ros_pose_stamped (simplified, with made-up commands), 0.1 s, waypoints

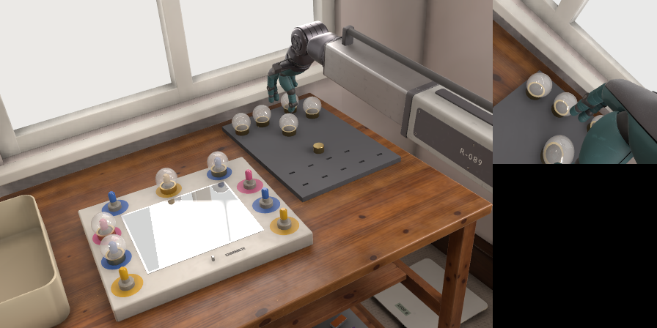R 823 -273 898, 1 0 -100, 94 -34 0, 64, tips 15 8 122, 24 87 123, 6 87 123, -8 31 78, -18 32 70. Base. Camera 13 777 1566, 57 -62 -54, -77 -63 -10
pose: {position: {x: 0.8228, y: -0.2731, z: 0.8979}, orientation: {x: -0.820, y: -0.572, z: -0.004, w: 0.000}}
gripper: {position: 0.0642}
thumb: {thumb_x: 0.0150, thumb_y: 0.0079, thumb_z: 0.1217}
index: {index_x: 0.0238, index_y: 0.0868, index_z: 0.1231}
middle: {middle_x: 0.0065, middle_y: 0.0873, middle_z: 0.1231}
ring: {ring_x: -0.0083, ring_y: 0.0313, ring_z: 0.0780}
little: {little_x: -0.0181, little_y: 0.0320, little_z: 0.0703}
base: {forward: 0.0000, left: 0.0000, turn_left: 0.000}

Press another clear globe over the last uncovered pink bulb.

pose: {position: {x: 0.8231, y: -0.2943, z: 0.8817}, orientation: {x: -0.820, y: -0.572, z: -0.003, w: -0.002}}
gripper: {position: 0.0652}
thumb: {thumb_x: 0.0151, thumb_y: 0.0075, thumb_z: 0.1218}
index: {index_x: 0.0238, index_y: 0.0878, index_z: 0.1232}
middle: {middle_x: 0.0071, middle_y: 0.0877, middle_z: 0.1231}
ring: {ring_x: -0.0083, ring_y: 0.0312, ring_z: 0.0775}
little: {little_x: -0.0178, little_y: 0.0321, little_z: 0.0708}
base: {forward: -0.0001, left: -0.0005, turn_left: 0.000}
